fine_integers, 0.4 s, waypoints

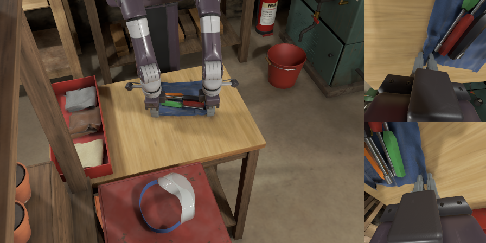R 528 -115 815, -11 3 -99, 95 -29 -12, 13. L 577 93 817, -10 2 -99, -99 14 10, 14. Base. Camera 1555 -219 1874, -66 14 -74, 23 97 -3
52804,-11548,81543,-24474,-18186,1110,1253,57671,9304,81666,20181,-23181,-1209,1431,0,0,0

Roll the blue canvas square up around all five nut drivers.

52858,-11577,81536,-24516,-18220,1004,953,57635,9362,81640,20247,-23258,-1049,1031,2,1,-2
